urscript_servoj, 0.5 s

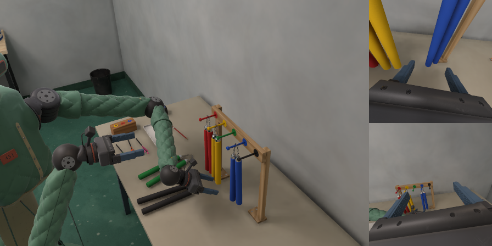R joints 57 18 -28 122 -134 65 10, 757 38 603, 65 76 -7, 76 -64 13, 110. L joints 60 53 -75 109 8 -90 -86, 860 385 159, 70 54 -47, 61 -79 0, 77. Torso joints 720. Camera 1360 -663 1288, -42 71 -56, 88 48 -6
servoj([0.9933, 0.3201, -0.4966, 2.1224, -2.3373, 1.1283, 0.1830]) # right
rq_move(0) # right
servoj([1.0460, 0.9238, -1.3021, 1.8970, 0.1321, -1.5650, -1.5073]) # left
rq_move(77) # left
set_torso([0.720])

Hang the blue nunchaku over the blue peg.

servoj([0.9929, 0.3198, -0.4973, 2.1215, -2.3379, 1.1279, 0.1826]) # right
servoj([1.0497, 0.9214, -1.3177, 1.9869, 0.1322, -1.6632, -1.4793]) # left
rq_move(47) # left
